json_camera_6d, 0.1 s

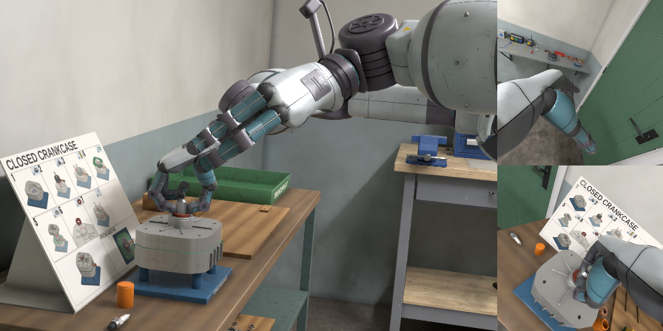R -137 97 1582, -8 98 16, -100 -7 -6, 6, tips 24 37 132, 27 74 134, 9 54 90. L -42 -32 1006, -82 52 23, 15 -20 97, 119, tips 21 14 152, 30 -130 154, 6 -130 154. Base. Camera 1380, 7 -98 -17
{"right": {"position": [-0.137, 0.097, 1.582], "rotation": [0.048, 0.163, -0.985, -0.996, -0.067, -0.059], "gripper": 0.006, "thumb": [0.024, 0.037, 0.132], "index": [0.027, 0.074, 0.134], "middle": [0.009, 0.054, 0.090]}, "left": {"position": [-0.042, -0.032, 1.006], "rotation": [-0.552, -0.830, -0.082, 0.150, -0.195, 0.969], "gripper": 0.119, "thumb": [0.021, 0.014, 0.152], "index": [0.030, -0.130, 0.154], "middle": [0.006, -0.130, 0.154]}, "base": [0.000, 0.000, 0.000]}

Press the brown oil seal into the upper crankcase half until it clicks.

{"right": {"position": [-0.138, 0.106, 1.584], "rotation": [0.049, 0.168, -0.985, -0.997, -0.055, -0.059], "gripper": 0.005, "thumb": [0.024, 0.038, 0.133], "index": [0.027, 0.073, 0.134], "middle": [0.009, 0.054, 0.089]}, "left": {"position": [-0.044, -0.032, 1.006], "rotation": [-0.553, -0.829, -0.082, 0.150, -0.195, 0.969], "gripper": 0.119, "thumb": [0.021, 0.013, 0.152], "index": [0.030, -0.130, 0.154], "middle": [0.006, -0.130, 0.154]}, "base": [0.000, 0.000, 0.000]}
